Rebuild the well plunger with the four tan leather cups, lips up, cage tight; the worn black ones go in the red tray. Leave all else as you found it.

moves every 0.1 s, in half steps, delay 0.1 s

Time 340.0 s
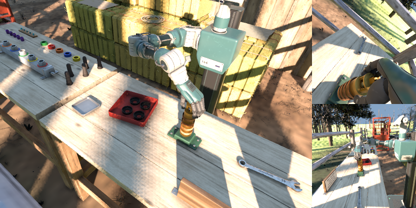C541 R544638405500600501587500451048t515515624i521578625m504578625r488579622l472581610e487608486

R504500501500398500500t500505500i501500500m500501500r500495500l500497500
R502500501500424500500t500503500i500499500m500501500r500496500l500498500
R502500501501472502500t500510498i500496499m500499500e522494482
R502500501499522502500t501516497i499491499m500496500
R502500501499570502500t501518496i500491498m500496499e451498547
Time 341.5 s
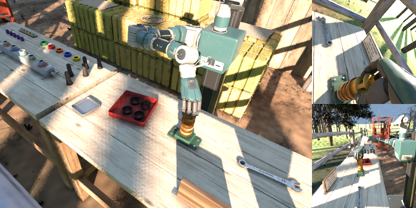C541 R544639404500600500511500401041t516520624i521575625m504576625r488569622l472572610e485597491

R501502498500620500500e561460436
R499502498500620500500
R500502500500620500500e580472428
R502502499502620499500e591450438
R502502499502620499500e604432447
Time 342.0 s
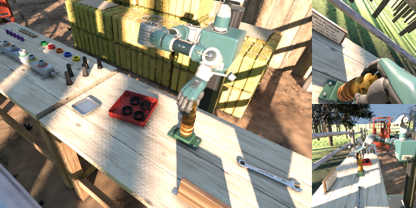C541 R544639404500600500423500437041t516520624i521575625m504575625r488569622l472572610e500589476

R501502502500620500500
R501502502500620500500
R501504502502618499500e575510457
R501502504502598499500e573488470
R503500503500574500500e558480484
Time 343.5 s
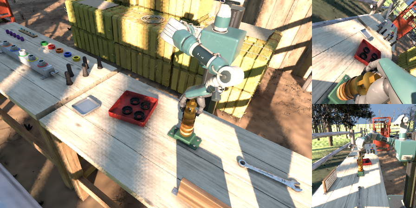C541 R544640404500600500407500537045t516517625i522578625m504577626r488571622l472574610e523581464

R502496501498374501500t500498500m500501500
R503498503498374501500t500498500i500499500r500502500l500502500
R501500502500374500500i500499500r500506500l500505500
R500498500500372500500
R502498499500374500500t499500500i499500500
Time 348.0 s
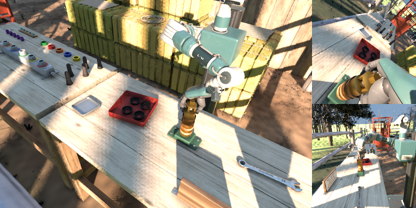C541 R544640405499600500415499552034t506524623i523575625m503572624r488569622l473571609e526581462

Rt523541482i497471491m501492498
hold
hold
R494494491t520535486i497473492m500493498
R494492491498502501500t510515497i498489498m500497499
R494492491t500499500i501500500m501500500
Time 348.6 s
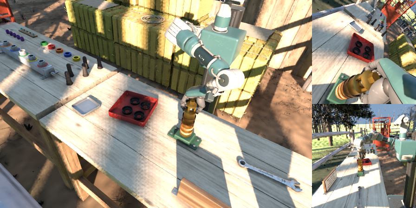C541 R545640405500600501422499563032t505526622i523576625m503570624r488569622l473571609e529580462

R494492491498500501500t501499500i500501500m501501500r500501500l500501500
R496494493499498498500t502499500i500501500m501501500r500503500l500503500
R499498498499492498500t503500500i500502500m500499499r500504500l500504500
R505504503499478498500t503498500i500505500m500501499r500505500l500505500e483506505
R505510505500456500500t508491501i499507500m501505500r500508500l500507500e465518508
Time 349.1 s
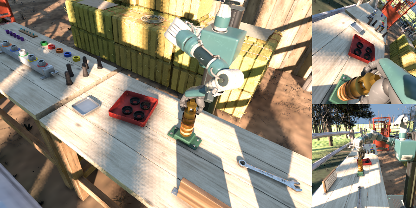C541 R543639403500600500421500561041t503521623i523578625m503576625r488572622l473574610e529580462

R505510505500422500500t511491501i499504500m501507500r500506500l500506500e440526516
R503502503500392500500t509503502i498496500m501502501r500495500l500498500e426510533
R501496504498378501500t504513501i499489500m500501500r500489500l500490500e427476551
R501496504498378501500i499488500r500493500
R501498504500398500500t500501500i500494500m500499500l500500499e436480555
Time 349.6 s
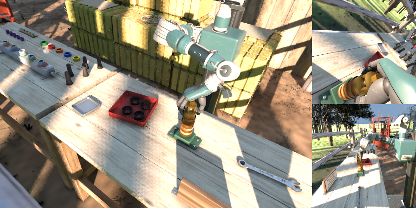C541 R544641404500600500400500496045t515519625i521578626m504581625r488572622l473575610e515581468

R501500504500426500500t500516495i500492498m500495499r500504500
R501500502500474500500t501534488i499483496m500490498l500504500
R502500501500514500500t503546480i499476493m500488497
R501500498500540500500t503543481i499474493
R500498500500550500500t505543481i499472492m500488497r500498500l500498500
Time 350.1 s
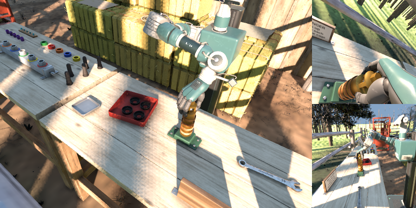C541 R544641404500600500413500450039t515523624i521577625m504577624r488573622l473576609e507578475

R498498501500554500500e538502471
R499500502502554499500t510542481
R499498504502554499500t514542481i498473493e537502475
R497500505502556499500e530520473
R499498504500556500500t518542482m500486497
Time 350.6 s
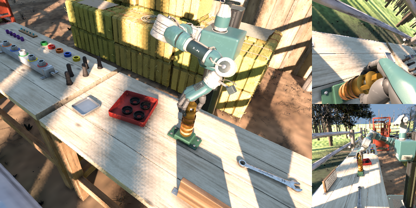C541 R545641404500600500401500488038t505524623i524576625m504578625r488571622l472574609e515579469

R499498502500556500500t519542481i495473492
R499498502502556499500t521542481i494472492
R499498502502554499500t523542481e531514477
R499500496500554500500e536500482
R499500496500554500500t522543480m501493498e540488487
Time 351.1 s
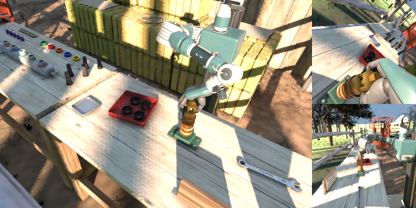C541 R544641405500600500405500531035t506525623i522577625m503573624r488571622l472574609e521583464

R499498496500550500500e541488489
R495498491498544501500e535492491
R494498491498530501500t522540480i499470491e521496494
Rt512538482i500473493m501494498
hold
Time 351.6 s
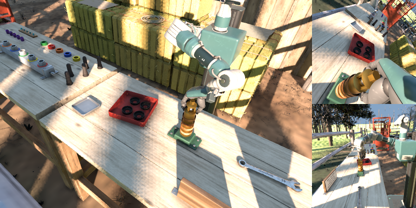C541 R545641405500600501422499562031t507529622i521578625m503572624r488571622l472574609e529581461

hold
hold
Rt508519494i499486497m500497499
R492498494498498501500t501500500i499500500m500499500
Rt501499500i500501500m500501500r500501500l500501500
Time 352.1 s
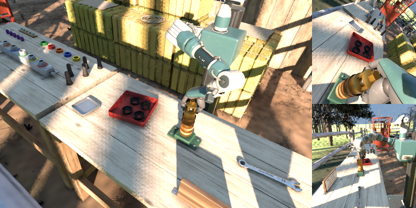C541 R545641405500600501423499564030t504530622i522578625m503572624r488571622l472574609e529581461

Rt502499500i500501500m501501500r500502500l500502500
Rt503500500i501502500m501501500r500503500l500503500
R500496500t503500500i500503500m500501500r500504500l500504500
Rt508490501i500508500m500508500r500508500l500508500
R502494501t513481502i499512500m501516500r500512500l500513500
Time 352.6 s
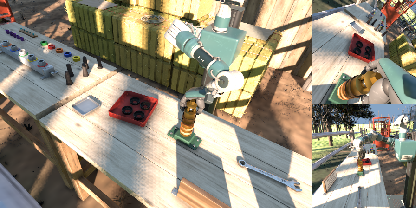C541 R544641404499600500422499563040t501524622i522581625m503576624r488575622l472577609e529581461

R502476501499500498500t515474501i499515500m501519500r500515500l500514498e507484504
R503454503t507485501m500511501e517464510
R503424503t501496500i500503499m500502500e533442516
R504406505i500498499m500497500e548432522
R506396515500498500500i500496500m500497500e546424533
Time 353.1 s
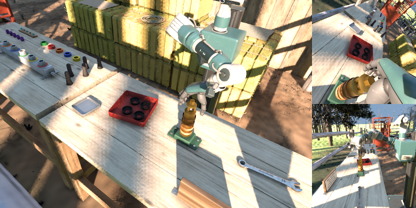C541 R544633404500600500422500563081t516500624i521597625m504595625r488592622l473591609e532574463

R507402533i500496500e534422542
R508420560e505426555
R509442578e479438560
R508466575500500500500e467458553
R507480556e471474537
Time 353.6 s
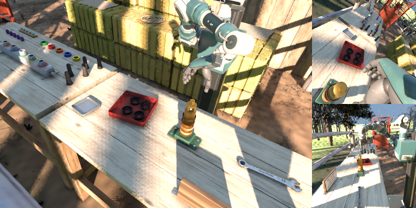C541 R545611414500600500422500563075t515502624i521592625m504592625r488592622l473591609e537555475

R506494529
hold
hold
hold
hold
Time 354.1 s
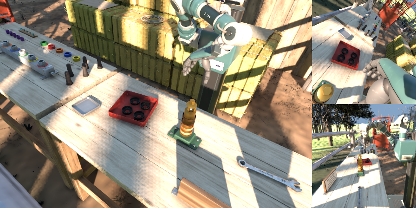C541 R546609421500600500422500563075t515502624i521592625m504592625r488592622l473591609e533551480

hold
hold
hold
hold
hold
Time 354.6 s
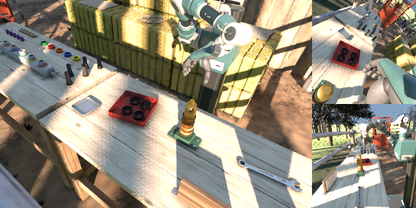C541 R546609421500600500422500563075t515502624i521592625m504592625r488592622l473591609e533551480

hold
hold
hold
hold
hold
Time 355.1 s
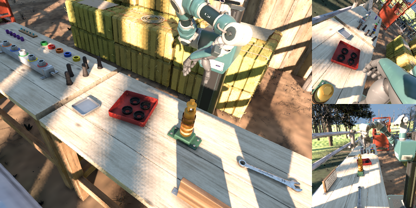C541 R546609421500600500422500563075t515502624i521592625m504592625r488592622l473591609e533551480

done
